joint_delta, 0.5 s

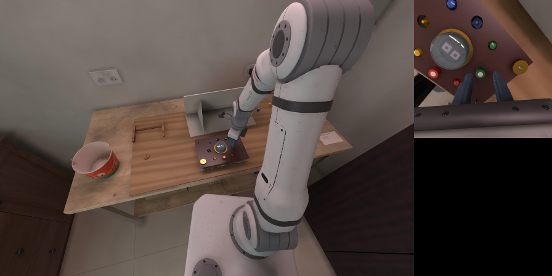R joints -8 22 131 0 27 -59, 443 56 912, 1 0 -100, 92 -40 0, 33. Torso joints 521. Base. Head 5 54. Camera -4 157 1543, 59 5 -81, 8 -100 0

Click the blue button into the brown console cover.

R607539359566590352500 B500500500 E500500
